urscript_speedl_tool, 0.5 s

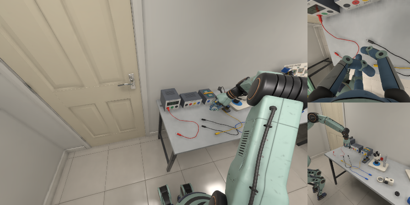R 431 565 529, -38 91 19, 82 42 -39, 21, tips 0 28 99, 12 7 147, -12 7 147. Base. Camera 1498, 0 70 71, 100 0 0

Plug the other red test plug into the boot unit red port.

speedl(in_tool([0.000, 0.000, 0.000, 0.00, 0.00, 0.00]), a=5)
rq_move(218)
set_thumb([0.000, 0.000, 0.000])
set_index([0.000, 0.000, 0.000])
set_middle([0.000, 0.000, 0.000])
set_base([-0.002, 0.089, -0.003])
